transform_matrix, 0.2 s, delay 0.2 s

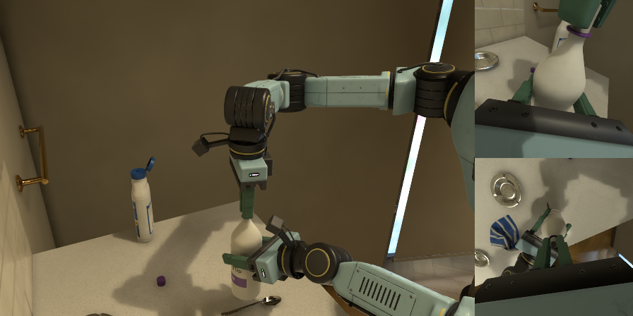R 470 -254 1168, 0 0 -100, -26 -97 0, 14. L 476 -270 1058, 39 -85 -34, -91 -42 2, 62. Camera 760 305 1588, -39 -81 -44, -90 44 0
right matrix: 0.967 -0.256 -0.001 0.470 -0.256 -0.967 -0.004 -0.254 0.000 0.004 -1.000 1.168; gripper: 0.014
left matrix: 0.160 -0.905 0.394 0.476 -0.299 -0.425 -0.855 -0.270 0.941 0.019 -0.338 1.058; gripper: 0.062

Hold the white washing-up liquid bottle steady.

right matrix: 0.964 -0.264 0.003 0.470 -0.264 -0.964 0.004 -0.254 0.001 -0.004 -1.000 1.168; gripper: 0.050
left matrix: 0.157 -0.906 0.393 0.475 -0.298 -0.423 -0.856 -0.270 0.942 0.017 -0.336 1.058; gripper: 0.052
